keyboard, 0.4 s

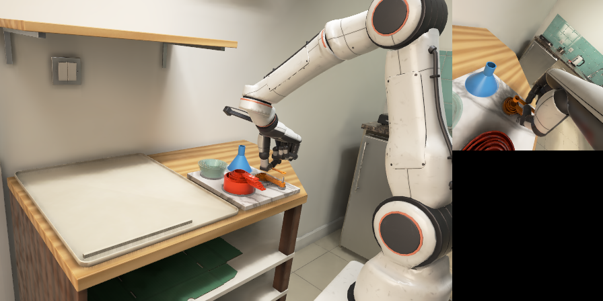R 184 383 1064, 7 99 9, 64 -12 76, 0, tips 25 53 155, 26 79 157, 9 63 94, -14 60 84, -31 57 76. Base. Camera 1328, 3 30 95, 100 -9 0

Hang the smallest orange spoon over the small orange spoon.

> a1 f1 s1
